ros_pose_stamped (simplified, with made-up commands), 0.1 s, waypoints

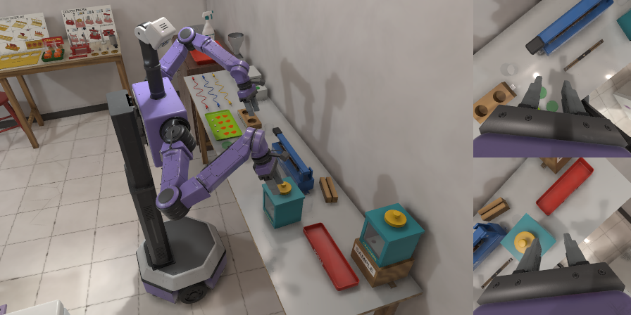R 345 -529 239, 32 -27 -91, -62 -78 1, 46. L 483 -6 232, 21 -27 -94, -79 -61 1, 40. Base. Camera -100 -1341 1113, 27 73 -62, 93 -37 -4
right_pose: {position: {x: 0.3448, y: -0.5286, z: 0.2391}, orientation: {x: 0.922, y: -0.321, z: 0.201, w: 0.074}}
right_gripper: {position: 0.0459}
left_pose: {position: {x: 0.4827, y: -0.0060, z: 0.2322}, orientation: {x: 0.885, y: -0.433, z: 0.155, w: 0.079}}
left_gripper: {position: 0.0403}
base: {forward: 0.0000, left: 0.0000, turn_left: 0.000}

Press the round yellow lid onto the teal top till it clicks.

right_pose: {position: {x: 0.3353, y: -0.5392, z: 0.2400}, orientation: {x: 0.921, y: -0.326, z: 0.202, w: 0.072}}
left_pose: {position: {x: 0.4835, y: -0.0047, z: 0.2317}, orientation: {x: 0.887, y: -0.426, z: 0.156, w: 0.078}}
